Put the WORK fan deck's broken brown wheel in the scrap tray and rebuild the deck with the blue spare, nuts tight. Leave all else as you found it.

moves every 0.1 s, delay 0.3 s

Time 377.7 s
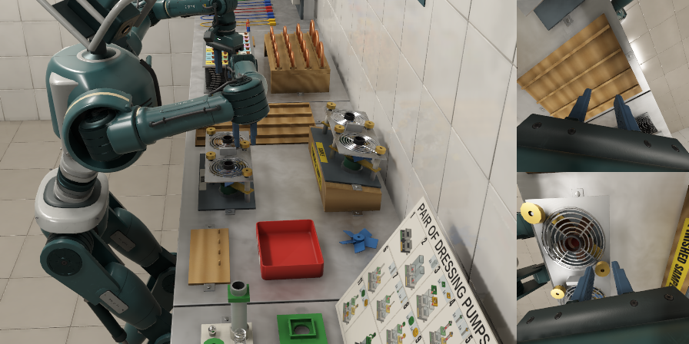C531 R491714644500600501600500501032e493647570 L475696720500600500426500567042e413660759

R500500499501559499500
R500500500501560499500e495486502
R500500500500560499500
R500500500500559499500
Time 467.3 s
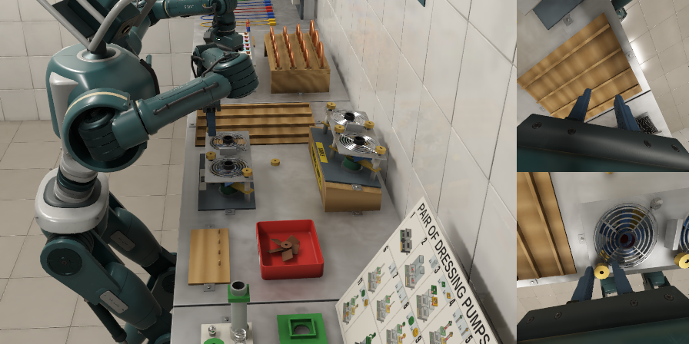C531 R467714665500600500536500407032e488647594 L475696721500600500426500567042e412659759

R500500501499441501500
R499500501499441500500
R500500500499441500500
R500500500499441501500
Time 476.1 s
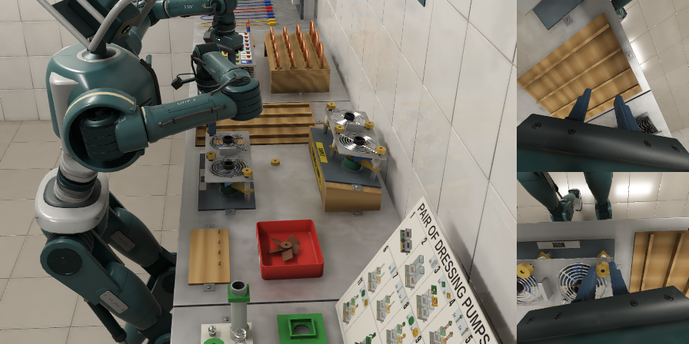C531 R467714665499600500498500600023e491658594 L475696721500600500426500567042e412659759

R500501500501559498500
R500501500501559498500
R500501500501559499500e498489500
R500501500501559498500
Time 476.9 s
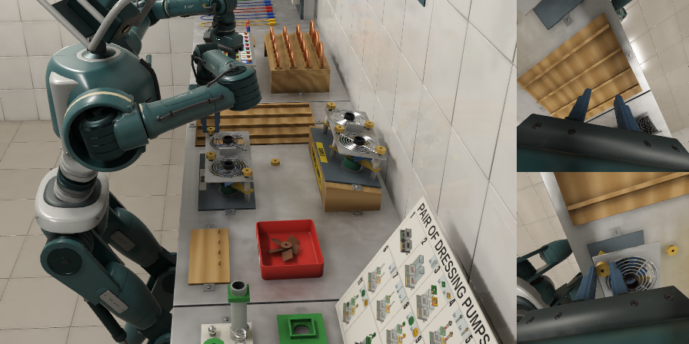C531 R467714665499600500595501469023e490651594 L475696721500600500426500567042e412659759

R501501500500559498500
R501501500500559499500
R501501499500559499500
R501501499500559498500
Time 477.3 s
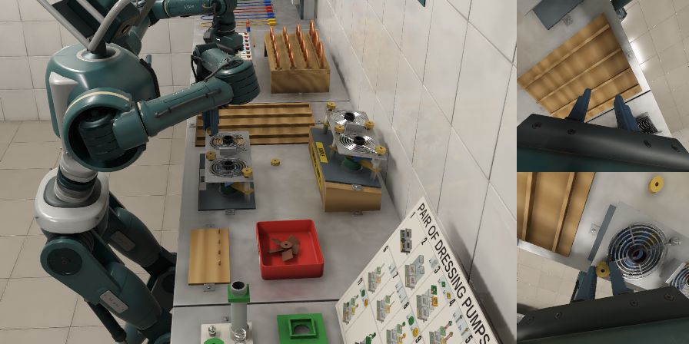C531 R467714665499600500545501411023e488647594 L475696721500600500426500567042e412659759

R501501499500559498500
R501501499500556498500
R501501499500535499500
R501501499500512499500
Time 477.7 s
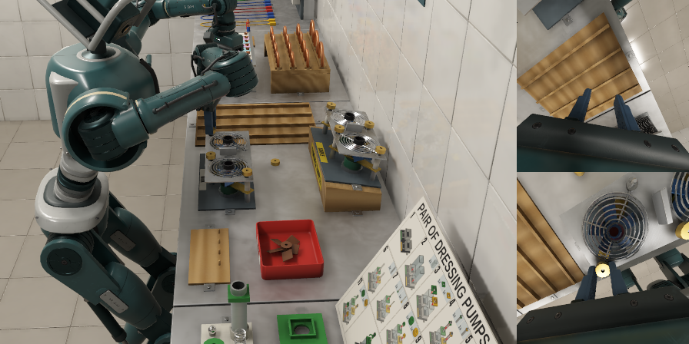C531 R467714665499600500449500414023e487642595 L475696721500600500426500567042e412659759

hold
hold
R501501499500496499510
R501501499500488499509
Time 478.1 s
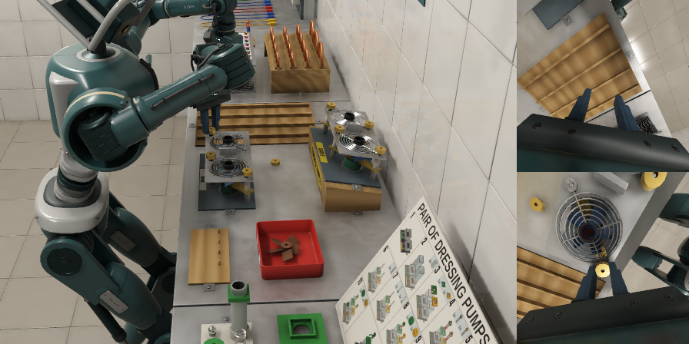C531 R467714665499600500425499434023e486640596 L475696721500600500426500567042e412659759

R501501499500469500500
R500500500500451501500
R500500500499443501500
R500500500499441500500
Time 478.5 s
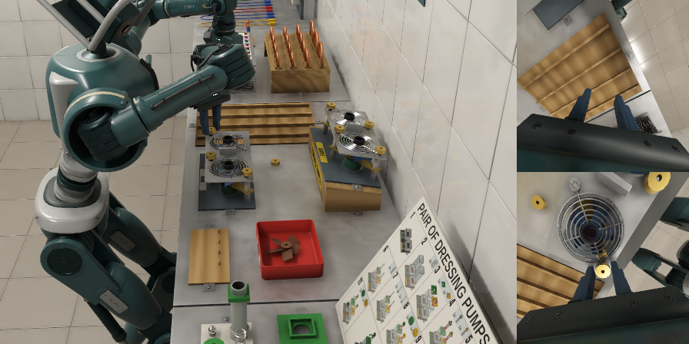C531 R467715665500600500435500424032e486642595 L475696721500600500426500567042e412659759

R500500501500440500500
R500499501499441501500
R500500500499441501500
R499500500499441501500
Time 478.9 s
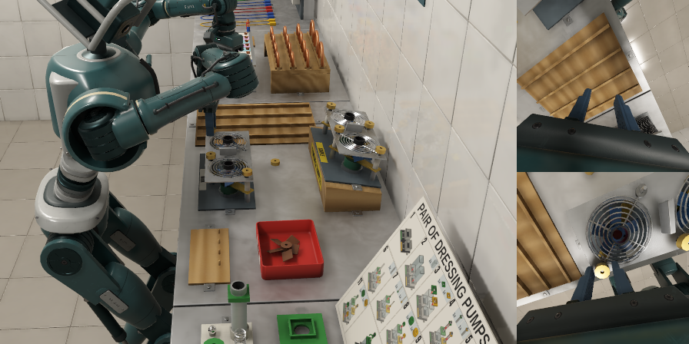C531 R467715665500600500515500401032e488647595 L475696721500600500426500567042e412659759

R500500500499441501500
R500500500499441501500
R500500500500441501500
R500500500500441501500
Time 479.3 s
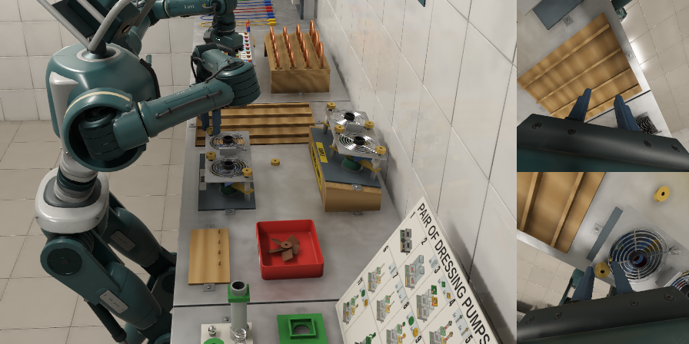C531 R467715665500600500592500460032e490651594 L475696721500600500426500567042e412659759

R500500501499441500500
R499500501499440500500
R499500500499441501500
R500500500499441501500
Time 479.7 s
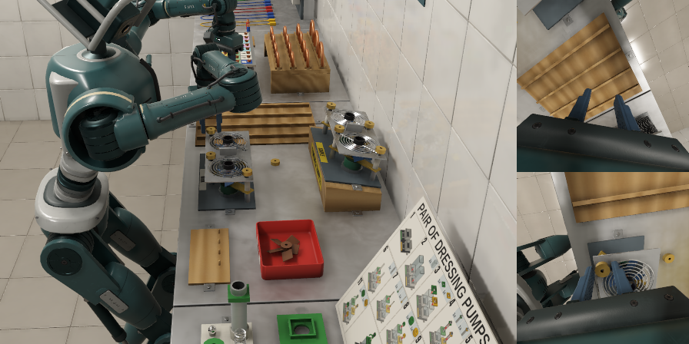C531 R467715665500600500593500536032e490655594 L475696721500600500426500567042e412659759

R500500500499441501500
R500500500499441501500
R500500500499441501500
R500500500499441501500
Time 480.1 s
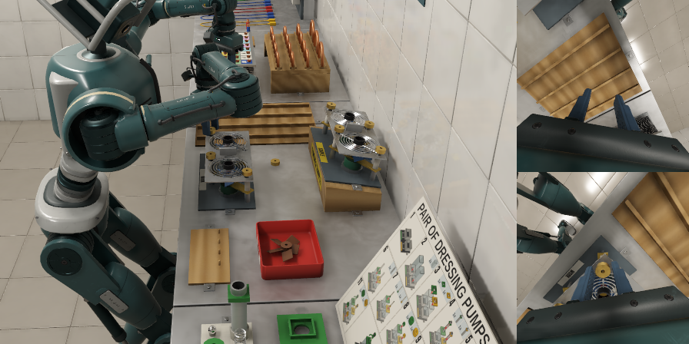C531 R467715665500600500530500596032e491658594 L475696721500600500426500567042e412659759

R500500500499441500500
R500500500499441500500
R500500500499441501500
R500500500499444501468
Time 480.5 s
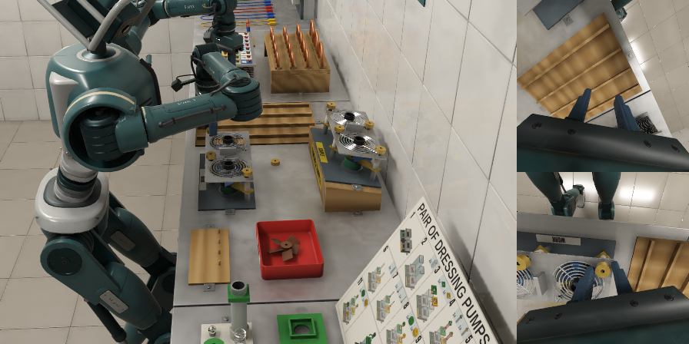C531 R467715665500600500444500583032e491660594 L475696721500600500426500567042e412659759

R500500500500464501500
R500500500500486500500
R500500500500501500500
R500500500500513500500
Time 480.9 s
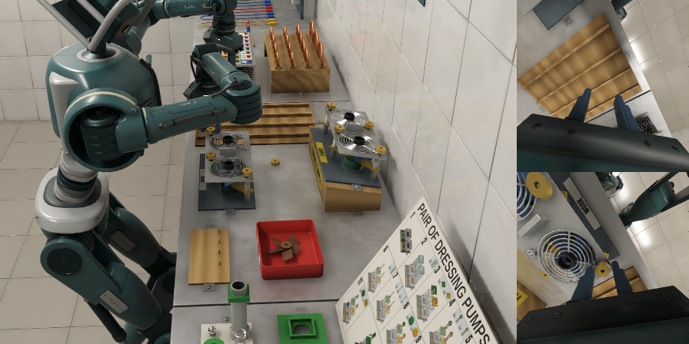C531 R467715665500600500401500515025e491661594 L475696721500600500426500567042e412659759

R500500500500533499500
R500500500501550499500
R500500500501557499500
R500500500501559499500
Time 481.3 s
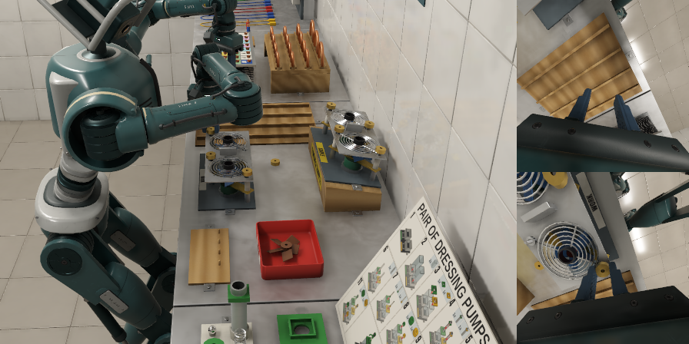C531 R467715665500600500403500524023e491661594 L475696721500600500426500567042e412659759

R500500500501560499500
R500500500501560499500
R500500500501559499500
R500500500501559499500
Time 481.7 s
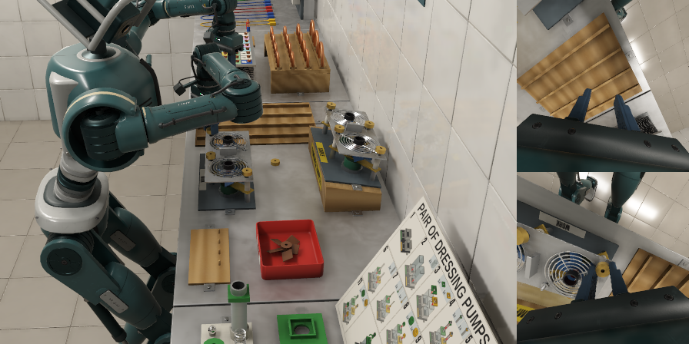C531 R467715665499600500455500589023e491659594 L475696721500600500426500567042e412659759

R500500500501559499500
R500500500501559499500
R500501500501560498500
R500501500501559498500e498489500
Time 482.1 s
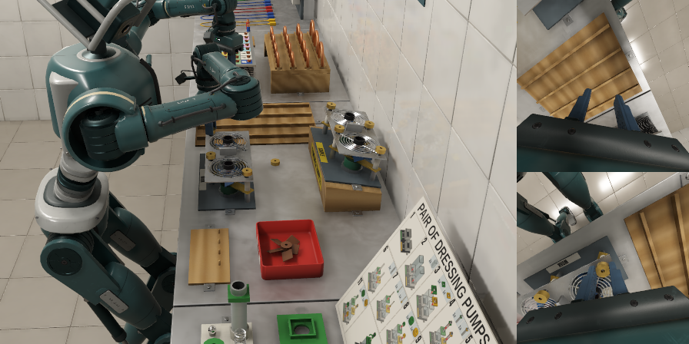C531 R467715665499600500542500591023e491657594 L475696721500600500426500567042e412659759

R500501500501559498500
R500501500501560499500
R500501500501559498500
R500501500501559498500
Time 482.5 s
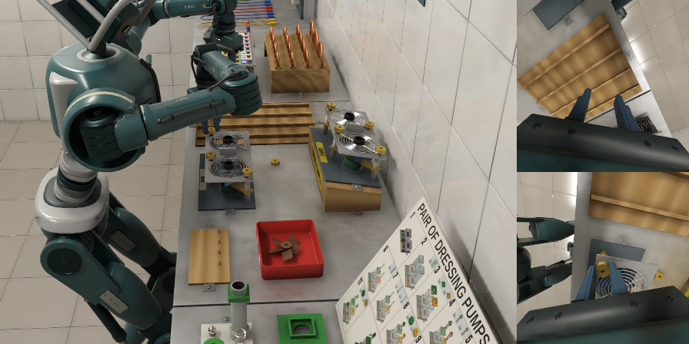C531 R467715665499600500597501524023e490654594 L475696721500600500426500567042e412659759

R500501500501559498500
R501501500500559499500
R501501500500560499500
R501501499500560499500
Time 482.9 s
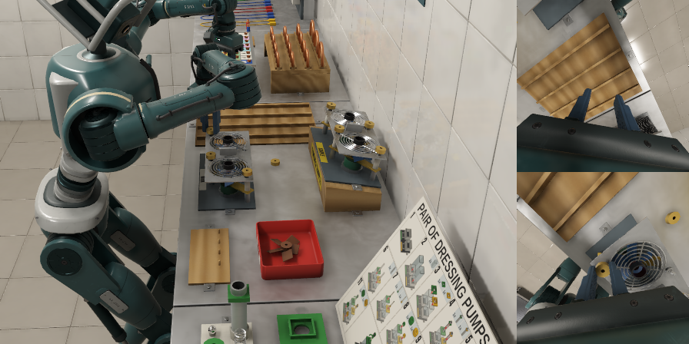C531 R467715665499600500580501439023e489650594 L475696721500600500426500567042e412659759

R501501499500559498500
R501501499500559498500e494484502
R501501499500559498500
R501501499500555498500
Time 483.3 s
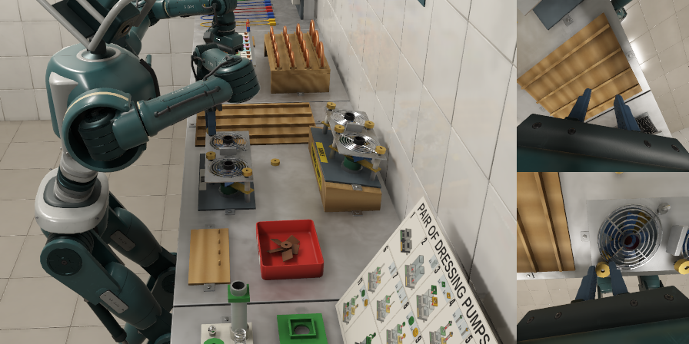C531 R467715665499600500502500400023e488646595 L475696721500600500426500567042e412659759

R501501499500535499500
hold
R501501499500502499500
hold
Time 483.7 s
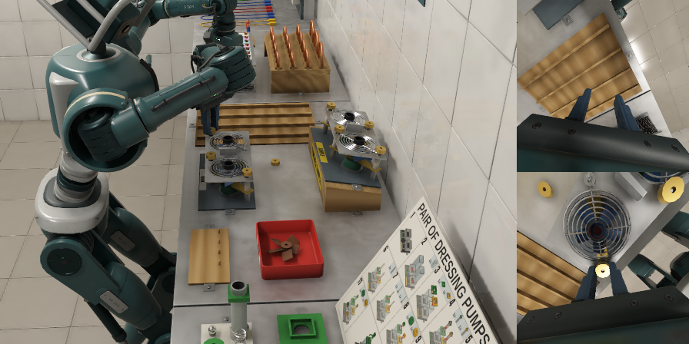C531 R467715665499600500426499432023e486641596 L475696721500600500426500567042e412659759

hold
R501501499500495499510
R501501499500488500509
R501501499500469500500
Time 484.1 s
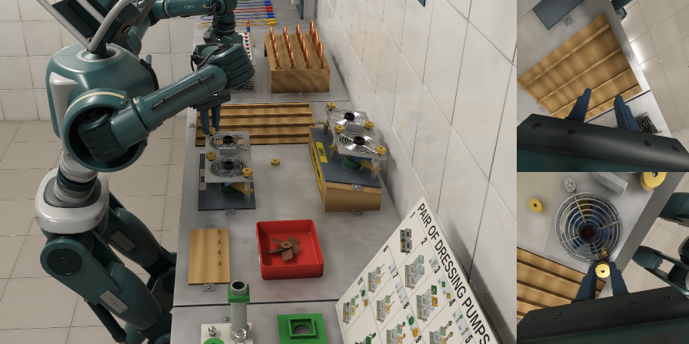C531 R467715665499600500425499434023e485640596 L475696721500600500426500567042e412659759

R500500500500451500500
R500499501499443501500
R500499501499441501500
R500500500500440501500
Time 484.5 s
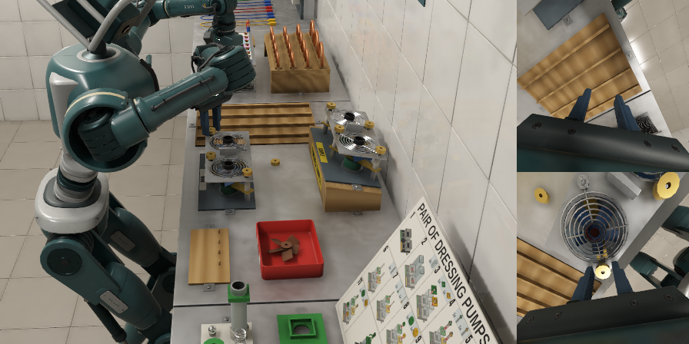C531 R467715665500600500451500413032e487643595 L475696721500600500426500567042e412659759

R499500500500441501500
R500500500499441500500
R500500500499441500500
R500500501499441501500
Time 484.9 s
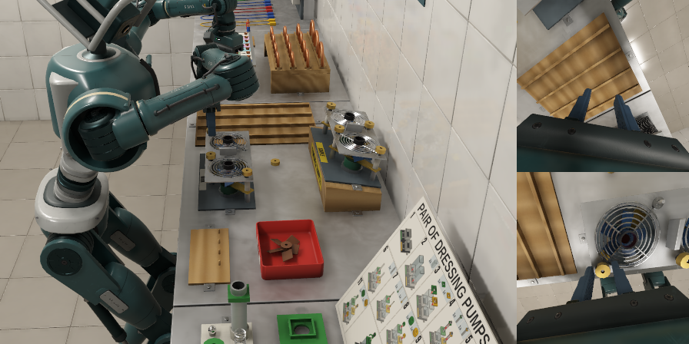C531 R467715665500600500537500407032e489648594 L475696721500600500426500567042e412659759

R500500500499441501500
R500500500499441501500
R500500500499441501500
R500500501500441501500
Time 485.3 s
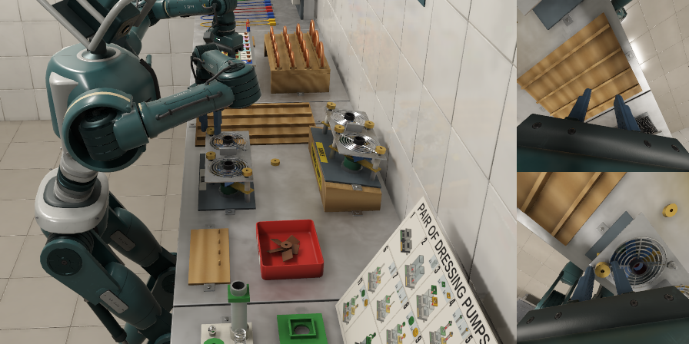C531 R467715665500600500596500470032e490652594 L475696721500600500426500567042e412659759

R499500500500441501500
R499500500499441501500
R500500500499441500500
R500500500499441500500
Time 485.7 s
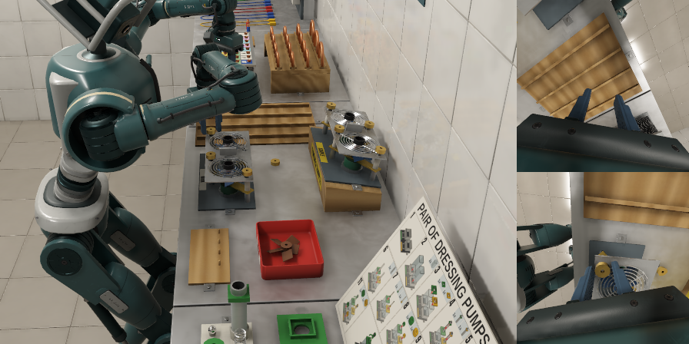C531 R467715665500600500583500556032e491656594 L475696721500600500426500567042e412659759

R500500500499441501500
R500500500499441501500
R500500500499441501500
R500500500499441501500
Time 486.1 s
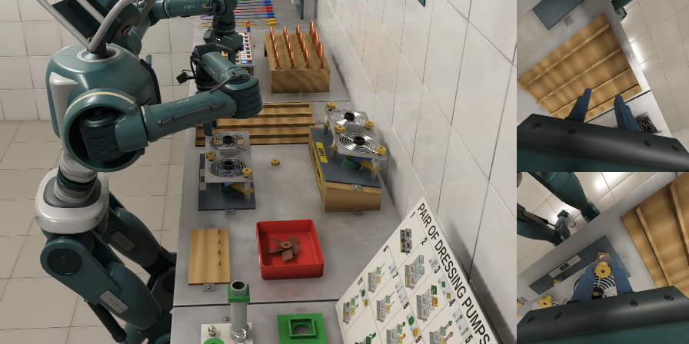C531 R467715665500600500508500600032e491658594 L475696721500600500426500567042e412659759

R500500501499441500500
R500500501499440500500
R499500500499444501468
R500500500500464501500
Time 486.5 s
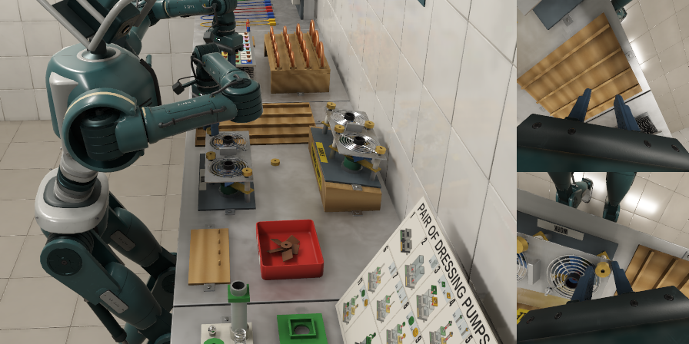C531 R467715665500600500427500569032e491661594 L475696721500600500426500567042e412659759

R501500500500486500500
R500500500500501500500
R500500500500513500500
R500500500500533499500
